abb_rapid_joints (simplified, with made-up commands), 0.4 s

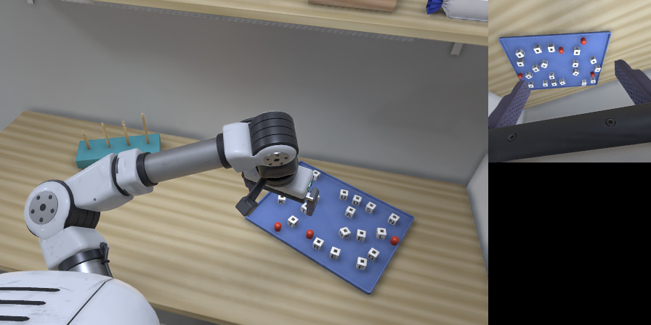R joints -59 107 57 117 78 100 120, 669 -31 299, 36 -2 -93, 8 100 1, 110. Torso joints 570. Base. Camera 164 -144 867, 68 26 -68, 37 -93 2
MoveAbsJ [-58.8,106.7,57.3,117.3,77.8,99.7,120.4], v10, fine, tool0;
g_MoveTo 110.0;
Set_torso [570.0];
Set_base [0.0,0.0,0.0];

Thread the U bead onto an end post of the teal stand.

MoveAbsJ [-58.7,106.8,57.3,117.2,77.8,99.7,120.4], v200, fine, tool0;
Set_base [31.7,64.3,0.1];
